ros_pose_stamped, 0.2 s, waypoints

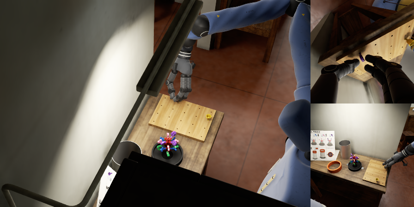R 670 -232 37, -13 58 -81, -89 29 34, 13, tips 0 -19 176, 15 17 178, -15 17 178. Camera 110 1013 1655, 30 -56 -78, -87 -49 2
pose: {position: {x: 0.6702, y: -0.2321, z: 0.0373}, orientation: {x: -0.521, y: 0.795, z: 0.290, w: 0.111}}
gripper: {position: 0.0131}
thumb: {thumb_x: 0.0000, thumb_y: -0.0186, thumb_z: 0.1763}
index: {index_x: 0.0152, index_y: 0.0171, index_z: 0.1779}
middle: {middle_x: -0.0152, middle_y: 0.0170, middle_z: 0.1779}

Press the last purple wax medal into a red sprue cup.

pose: {position: {x: 0.6702, y: -0.2322, z: 0.0351}, orientation: {x: -0.521, y: 0.796, z: 0.287, w: 0.108}}
thumb: {thumb_x: 0.0000, thumb_y: -0.0187, thumb_z: 0.1763}
index: {index_x: 0.0152, index_y: 0.0173, index_z: 0.1779}
middle: {middle_x: -0.0152, middle_y: 0.0167, middle_z: 0.1778}
